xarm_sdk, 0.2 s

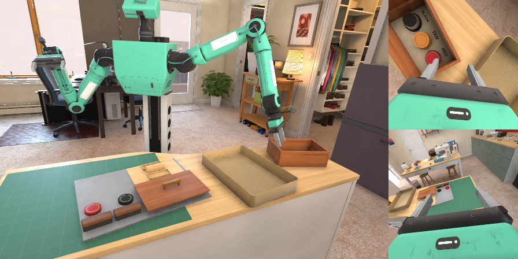R 412 -347 1154, 78 57 -28, 57 -82 -8, 110. L 237 803 853, 14 37 -92, 93 -37 -1, 73. Base. Camera 1338 579 1293, -91 -19 -36, -22 97 5
right.set_servo_cartesian([412.4, -347.0, 1153.9, -164.0, -73.3, 19.3])
right.set_gripper_position(850)
left.set_servo_cartesian([236.7, 802.7, 852.8, -179.5, -23.3, 68.4])
left.set_gripper_position(563)
base.move(0.0, 0.0, 0.0)

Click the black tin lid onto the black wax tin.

right.set_servo_cartesian([412.0, -347.0, 1153.6, -163.8, -73.3, 19.1])
left.set_servo_cartesian([273.2, 757.5, 854.5, -179.6, -23.2, 62.5])
base.move(-0.1, 0.0, 0.0)
